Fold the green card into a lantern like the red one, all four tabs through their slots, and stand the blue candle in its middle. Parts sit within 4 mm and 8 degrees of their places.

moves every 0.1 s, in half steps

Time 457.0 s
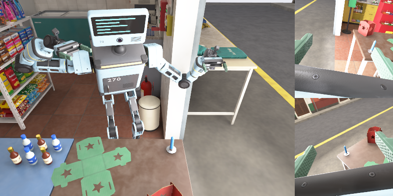C535 R419587464583507445445500416110e310622513 L602628504491507401401507509110e573690581

hold
hold
L501498496499498498500
L504496491498496493500
L506492485496496491500
L509488480495494486500
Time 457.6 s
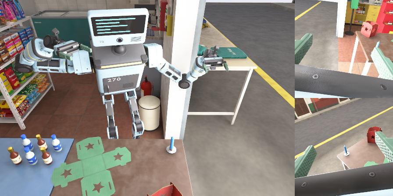C535 R419587464583507445445500416110e310622513 L602627502494505400401513507110e573690581

L513484474494490482500
L514480470493488478500
L513474466492486473500
L511470464491484469500
L510466461489484464500e508490492
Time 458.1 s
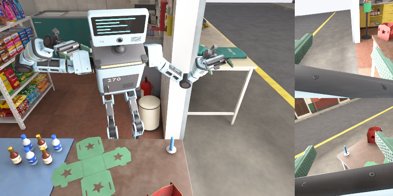C535 R419587464583507445445500416110e310622513 L606620493507498400407537493110e575687577

L508462459488482460500
L507456458487480453500
L500448461484480448500
L490444460484478442500e508486485
L479440462483478438500e509484488
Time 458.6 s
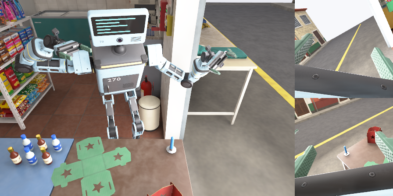C535 R419587464583507445445500416110e310622513 L605607481520478405439573470110e578684573

L468434465482478432500e510484484
L454434470479478429500e511484482
L437434473478478424500e510484484
L420434475476476417500e509480482
L402438481473476413500e509478482
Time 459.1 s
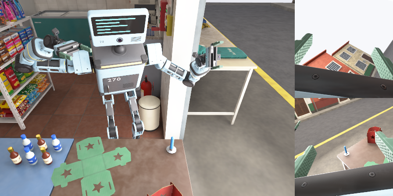C535 R419587464583507445445500416110e310622513 L589588473512446417509584446110e580678568

L384448487469478410500e509480482
L372458492468478407500e509478480
L367472497466478409500e509476480
L359486503464478408500
L354504506462480408500
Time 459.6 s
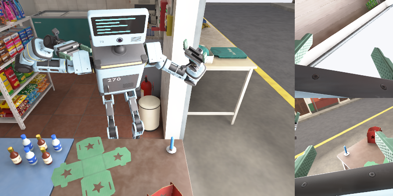C535 R419587464583507445445500416110e310622513 L552580472470429437575524438110e583673562

L351520509457482409500
L354536514455486410500e505478474
L359548518454490412500e503476472
L365558521450492413500
L377564522448496414500
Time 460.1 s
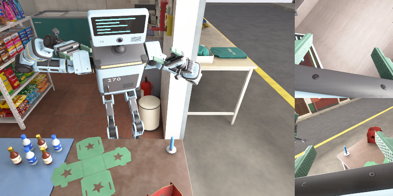C535 R419587464583507445445500416110e310622513 L517590476426447457568442454110e584666555

L389570521449498419500
L402576518449500419500e499468465
L418582514448502421500e495470462
L439584505451504424500
L455586499455504426500
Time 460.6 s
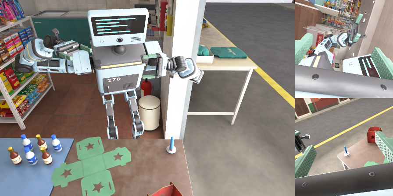C535 R419587464583507445445500416110e310622513 L490614481404503473497400501110e583658546

L471584493457504427500
L485582486458506429500
L499576481462506432500
L510568478467504436500
L519558474468502438500
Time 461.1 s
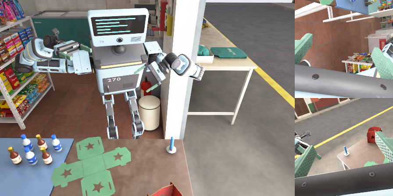C535 R419587464583507445445500416110e310622513 L488634477417547469444424534110e582648539

L527548474471502443500
L531540475475502446500e495464486
L533530475477502451500e498464491
L535524476480502456500
L535518478483500461500
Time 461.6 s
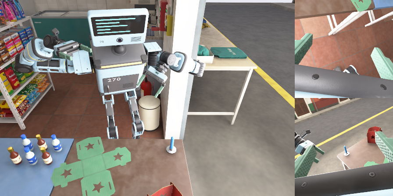C535 R419587464583507445445500416110e310622513 L498644469449573455417472549110e581640536

L532512481487500464500
L527506484489500470500
L524502488490500475500
L519504490492500482500
L514502493495500486500
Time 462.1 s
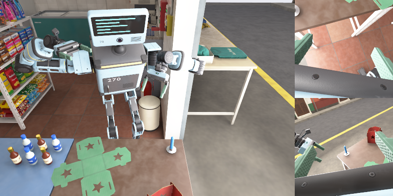C535 R419587464583507445445500416110e310622513 L504646465467578447414497551110e580635534

L507500496498498491500
hold
L500500500500500500500
hold
hold
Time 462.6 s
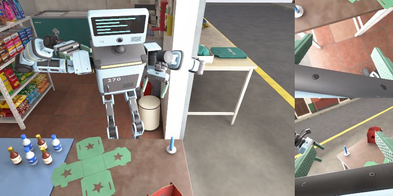C535 R419587464583507445445500416110e310622513 L505646465469579447414500550110e580635533

hold
R499500498
R496502493502502500500
R489506485504504499500
R484508475504504499500
R478512465506506500500
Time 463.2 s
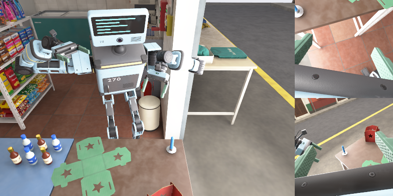C535 R416588459582508443443502418110e310625511 L505646465469579447414500550110e580635533

R476518459508508500500e499526487
R475524454510508501500e500532484
R474530448512506501500e506536477
R477540445516506502500e510538469 Le500500498
R484548442517506504500e513540464 Le502500500
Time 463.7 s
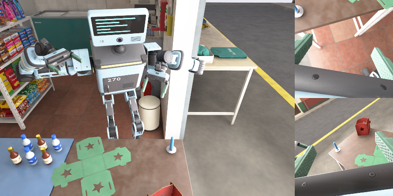C535 R410597446578516440438511422110e311634505 L505646465469579447414500550110e580635533

R492554444516504508500e519536457
R500562444518500511500
R511566447519498513500
R521570452518496517500e535526445
R529572458518494519500e533516451
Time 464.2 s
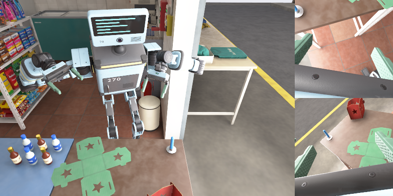C535 R412614431576536445437517424110e318644492 L505646465469579447414500550110e580635533

R536572466517494521500e538512450
R542570472514492524500e543506447
R545568478513490528500e544502447
R543562484511490528500e546500450
R540558488510490527500e544494456
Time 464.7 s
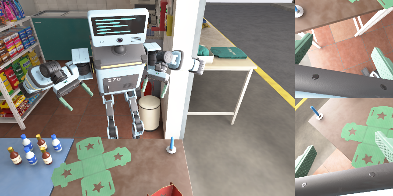C535 R423633425568559458440512421110e329645478 L505646465469579447414500550110e580635533

R535552491507490529500e541488461
R533544494506490526500e538484466
R528538497504492524500e534484472
R521530497503494521500e531484477
R515522498501494519500e525488482
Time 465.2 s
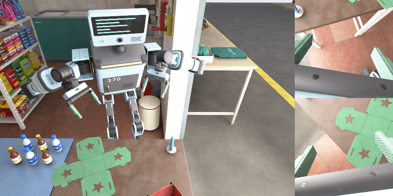C535 R431643423556576466445503416110e339642470 L505646465469579447414500550110e580634533

R511518499500496515500e516492487
R506512500500498508500e510494492
R504504501
hold
hold
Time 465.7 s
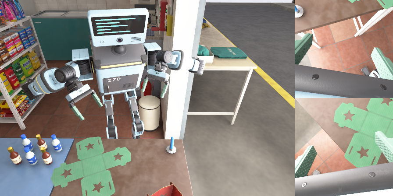C535 R432646423552579467446500416110e342640468 L505646465469579447414500550110e580635533

hold
B502499499
B511493495
B523485489
B535478484
B544473480
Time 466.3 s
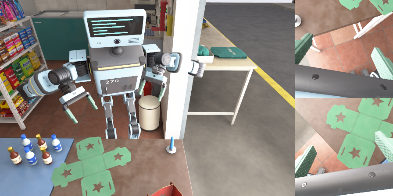C535 R425645414551578465444500417110e336640461 L499646454467579448415500553110e576635520

B549469477
B548469477
B545471479
B539475481
B530481485
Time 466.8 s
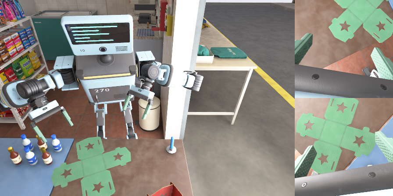C535 R404646387548579461437500422110e319640441 L480646420463579451420500560110e563635480

B518489491
R501496506500500502500
hold
hold
R500502498
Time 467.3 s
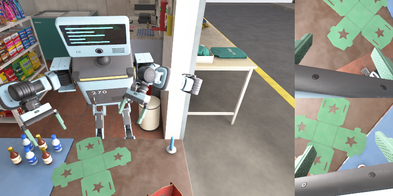C535 R400645383547579461436500423110e316640438 L477645415463579451421500561110e560635473

hold
hold
hold
hold
hold
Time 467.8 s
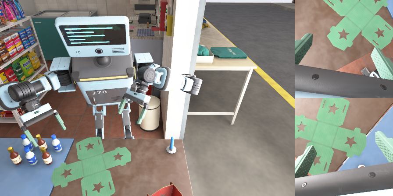C535 R400646383547579461436500423110e316640438 L477646415463579451421500561110e560635473

R496532498509496511500 L501530494507510489460
R493566495517490524500 L503564490517520478460
R491588491522488531500 L506588487524526471460
R489600491526486535500 L506600485527532465460
R487604492526486535500 L506604485527534463466
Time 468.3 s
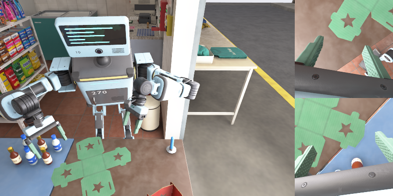C535 R398664381531592478443500418110e322643433 L478663412473592471434505575070e555638466

R487602492526488535500 L508604485527532465500
R489600495524488533500 L508604485526528467500
R491598495522488531500 L508602485524526469500e452516462
R491588495517490524500 L505590489517522474500
R494572497512494518500 L503572492512516481500
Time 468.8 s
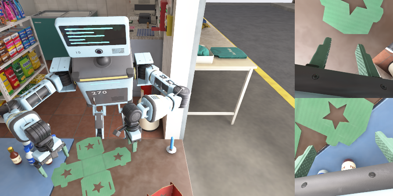C535 R395690379504600502452504412110e334649427 L480691408498600497458502591046e543644456

R498546500505498509500 L500550496507510491500
R500528500501498504500 L500528498502504496500
R500512500 L502514500
hold
hold
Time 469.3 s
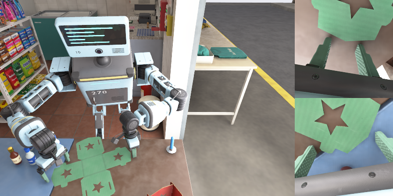C535 R394697379499600504454503411110e336651426 L480698408502600501462500593046e540646455

R509504505 L490504497
R515504510 L483504494
R515504510 L481504494
R509504505
R505498505 L492500497
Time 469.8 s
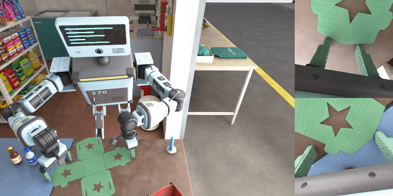C535 R396697380499600503453502412110e337652426 L478698407503600501462500593046e538646453

R505492505 L494492497
R506476503 L492478497
R508460503 L492462499
R511452505 L488452497
R515452508e505470495 L487450494
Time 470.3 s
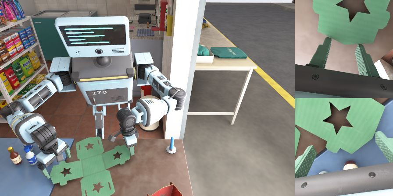C535 R396690381499600504453503412110e338649425 L477691407503600501462500593046e537643453

R519452508e507462493 L483452494
R519456508e509464493 L481458494
R519466508e511472493 L483468494
R515482506502500498500 L487480494
R508512497502514496500 L500508500
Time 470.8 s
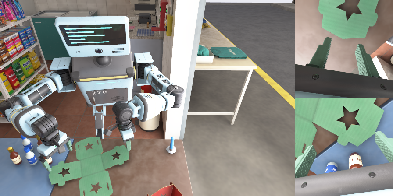C535 R400681382499600504453503412110e340641424 L474682405503600501462500593046e534638450

R498536486500534496500 L517536506
R499546476500556496500 L525546509
R504544470501570494500 L523544509
R508542471501572494500 L517544508498500504500
R507538473500564496500 L511542505497500506500
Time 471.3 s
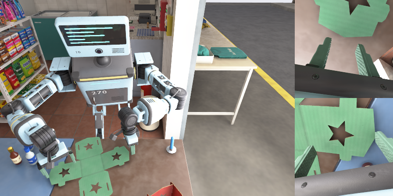C535 R401692376506600504415507447110e340647424 L479693407501600500462501592046e539644454

R504522482500536498500 L506524503
R503508494498512500500 L502508500
R500500500
hold
L500500500
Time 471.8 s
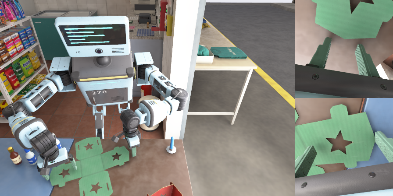C535 R401695374507600502408507462110e341648424 L480696408500600499462500592046e541646455

hold
R489498507500482500500 L498498498500502498500
R471496521500452502500 L497492496502504496500
R460498527500424504500 L495492493
R458506527499408506500 L497502496500500498500
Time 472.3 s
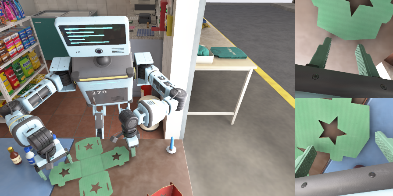C535 R395695378503600504431505428110e337648426 L479695407502600500464500593046e539645454

R471514521499424506500 L496512498500500498500
R488518513501462504500 L496520500
R500516504 L496516500
R502508500500500500500
L500504498
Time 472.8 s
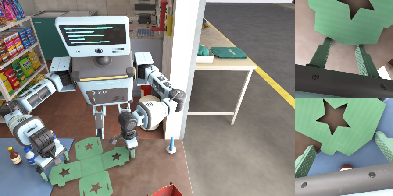C535 R392697381499600504452503412110e334648427 L478698407502600501464500593046e538647454

hold
hold
R510504503 L493504495
R517504506 L485504494
L485504494
R510504503
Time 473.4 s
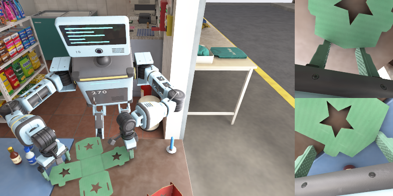C535 R394697381499600503452502413110e335649426 L477698406503600501464500593046e536647453

R508498501 L492502497
R508492501 L492498497
R508476503 L492488497
R510462503 L490474497
R513454506 L486460496
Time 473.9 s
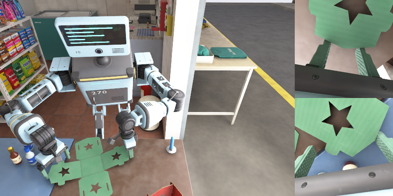C535 R394693381499600504451503413110e335647426 L476695406503600501463500593046e536645452

R517450506 L485454494
R521452509e513474492 L481454494
R521456507e511474493 L479456493
R519468506 L483466494
R514482504500502498500 L489480495
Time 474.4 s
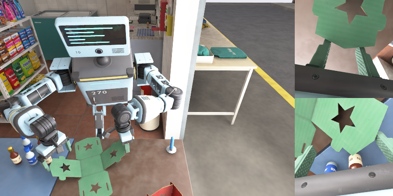C535 R399681383500600504452503412110e338641424 L472684404503600501463500593046e532640450

R505510495500516498500 L504510500
R498538486502534498500 L519538506
R497550475502556496500 L527550511
R504548470501570494500 L527546509
R504540468501572494500 L519532506498500504500
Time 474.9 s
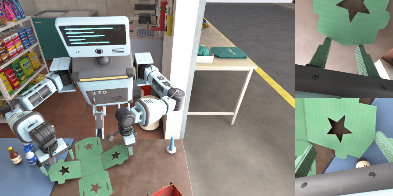C535 R399689378504600504422506437110e339645424 L476692406502600501464500593046e536644452

R505532472500564496500 L513520506497500506500
R504516482498538498500 L506508503
hold
R498500500
R498500500 L500500500
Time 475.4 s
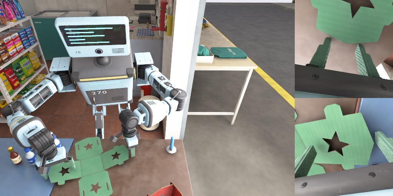C535 R400694374507600502407507464110e340648424 L478695406500600499464501593046e539646454

R500500500 L500500500
R506494503 L492498497
R511488507 L483496494
R511488505 L485494494
R510488503 L490490497
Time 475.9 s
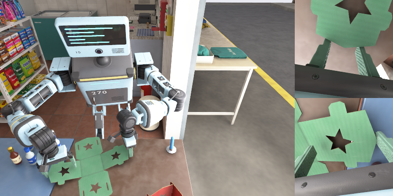C535 R401692375507600502407507464110e340647424 L476694405500600500463501593046e537646453

R511472505502500498500 L490474497
R517456508 L484456496
R521450509 L479448493
R527448509500498496500 L475446491
R533450512 L469448488
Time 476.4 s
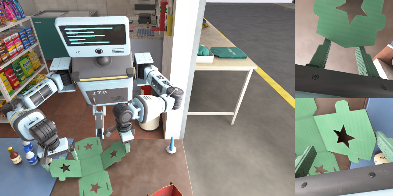C535 R406681377508600503407509464110e343642422 L472683404500600499464501593046e533640450

R536450515 L464452485
R542454517502500498500 L458456483
R546460518502500496500 L456462482500500502500
R550466520503500492500 L452470482495500511500e469480488
R550470520503500490500 L450480482491500521500
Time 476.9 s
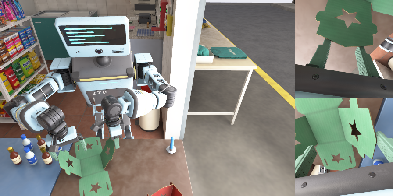C535 R417669381512599504408512464110e350637420 L460672400497600498463500593046e523634446

R550478520503500488500 L452488480488500533500
R546486518505500489500 L454496480485502540500
R540490515505500491500 L460500483480502546500
R536494515503500492500 L464502485480500550500
R532498514 L469504488482500548500
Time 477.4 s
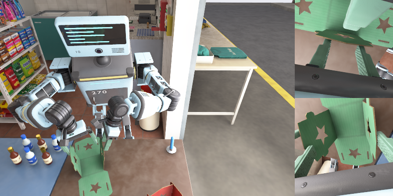C535 R429665386521598508409522464110e356637419 L448670395460590484464500593046e529643449

R529502512500500500500 L473506489482500544500
R515510506495500511500 L483506494483500538500
R506518501491500523500 L492504497486500532500
R500524500489500527500e527472497 L498502500488500529500
R496528500491500525500e516470500 L500502500491500527500
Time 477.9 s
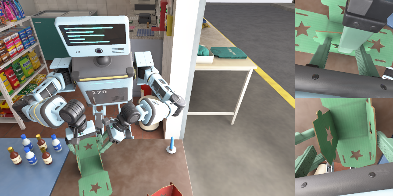C535 R433668388507600502407508463110e363634418 L444671393432568473463501593046e538658456

R490524497494500515500e504486500 L500502500494502519500
R490520497e498502500 L502502500497502512500
R494510497 L500498500497500506500
hold
hold
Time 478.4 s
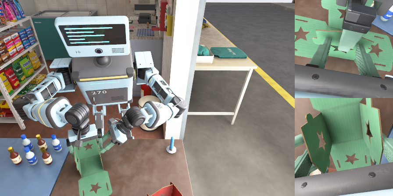C535 R432672387500600500407500463110e363632418 L445671393425560470464501593046e540663459

hold
R500512500500500500492 L513500506
R500524500 L529500512
R500534500 L546500518
R500538498500502500500 L558502523500500498500
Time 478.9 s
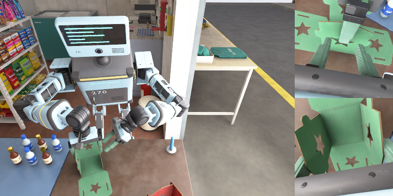C535 R432677387500600500407500463102e363635418 L450671396425560470464501593046e545663463

R500534498 L561504530505498495500
R500526500500502500500 L558506535507494489500
R500512500500514500500 L548508536510490481500
R500504500500532500500 L538510537513488477500
R500500500500552500500 L530512536515486476500
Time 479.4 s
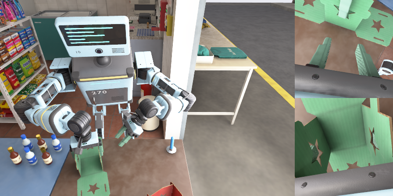C535 R432682387500600500403500475102e362638418 L465673405436571470457499590046e554659470

R500500500500564500500 L524514535515486476500
R500500500500570500500 L518516532515486476500
R500500500500572498500 L516516532515486476500
R500500500500572498500 L512516530513486475500
R500500500500572500500 L512520532513488473500e490474483
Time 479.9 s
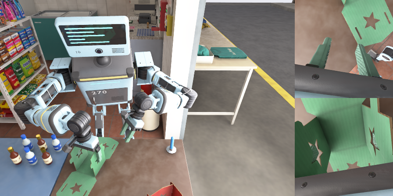C535 R432682387501600500406501533102e362639418 L470677413456586473446498584046e555653469

R500500500500568500500 L510522530515488476500
R500500500500560500500 L509524525513488479500
R500500500502546500500 L504526517508492485500
R500500500502534500500 L501524510505496493500
R500500500500518500500 L501516506504498497500
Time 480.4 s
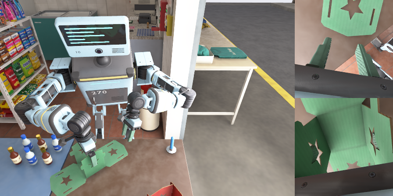C535 R432682387500600500436500577102e362639418 L472683420475594479438501579046e552650466

hold
R500500500500500500500
hold
L500500500500500498500
R500500500500498500500 L498510498507500491500
R500502500500496500500 L499520496514502482500
